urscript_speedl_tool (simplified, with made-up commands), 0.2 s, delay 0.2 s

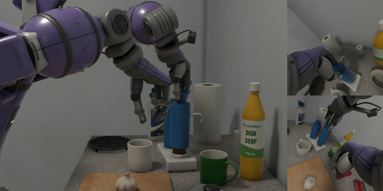R 13 178 766, 0 100 0, 85 0 52, 19, tips 15 30 124, 24 64 126, 6 64 125, -10 40 66. L 100 161 948, 0 100 0, -44 0 -90, 24, tips 16 -26 124, 24 -66 126, 6 -65 125, -10 -43 55. Base. Camera 371, 0 17 99, 100 1 0

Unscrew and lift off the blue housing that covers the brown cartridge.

right: speedl(in_tool([0.000, 0.000, 0.000, 0.00, 0.00, 0.00]), a=5)
right: rq_move(205)
right: set_thumb([0.000, 0.000, 0.000])
right: set_index([0.000, 0.000, 0.000])
right: set_middle([0.000, 0.000, 0.000])
right: set_ring([0.000, 0.000, 0.000])
left: speedl(in_tool([0.000, 0.001, -0.075, 0.01, 0.00, 0.48]), a=5)
left: rq_move(232)
left: set_thumb([0.004, -0.021, -0.008])
left: set_index([0.000, 0.007, -0.002])
left: set_middle([0.000, 0.007, -0.002])
left: set_ring([0.000, 0.000, 0.000])
set_base([0.000, 0.000, 0.00])
